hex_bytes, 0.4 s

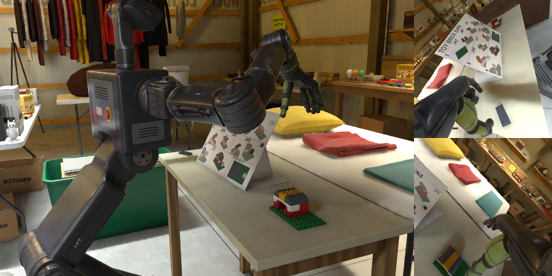R 261 186 1085, 0 100 0, 82 0 58, 96, tips 15 -12 123, 21 106 124, 4 106 125, -13 107 122, -28 104 102. L -120 357 1741, 0 100 0, -82 0 57, 43, tips 13 -7 121, 15 -87 121, 6 -43 74, -10 -40 66, -21 -39 60. Base. Camera 496, -1 23 97, 100 3 0

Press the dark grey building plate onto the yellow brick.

8008008008008008000008008008008008008008008008008008008008008008007AB853A5880A7FA86C8A280C80B806800800800800800800800800800800800800800800800
